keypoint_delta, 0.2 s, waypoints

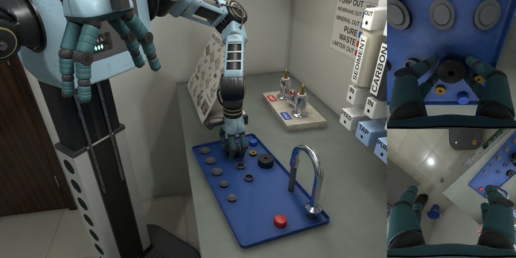R -127 141 410, 0 100 0, 61 0 79, 112, tips 19 -66 131, 19 66 131, -19 66 131, -19 -66 131. L 89 563 798, -1 100 1, -27 -1 96, 46, tips 18 31 131, 19 -31 131, -19 -31 131, -19 31 131. Base. Camera 586, -4 51 86, 100 7 0

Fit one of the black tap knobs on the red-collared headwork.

R500500500 L500500500499500504501500495t500500500i500500500m500500500r500500500 B500500500
